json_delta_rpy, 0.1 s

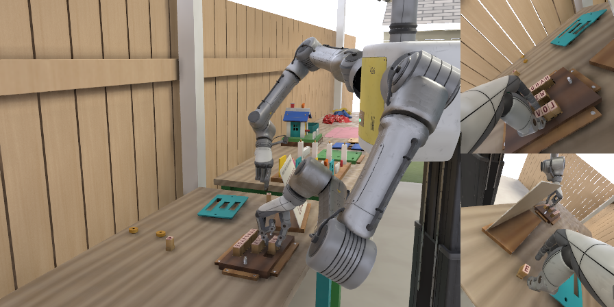R 365 -489 68, 0 1 -100, 11 99 1, 24, tips 14 23 134, 16 79 135, 7 47 80, -11 44 71. L 372 -6 48, 0 0 -100, -93 36 0, 7, tips 16 -34 134, 17 -66 135, 7 -49 68, -11 -46 60. Base. Camera 448 1145 543, 3 -98 -21, -100 -3 -1

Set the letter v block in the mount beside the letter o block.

{"left": {"position": {"x": -0.1, "y": -0.2, "z": -0.6}, "grip": 0.00}}
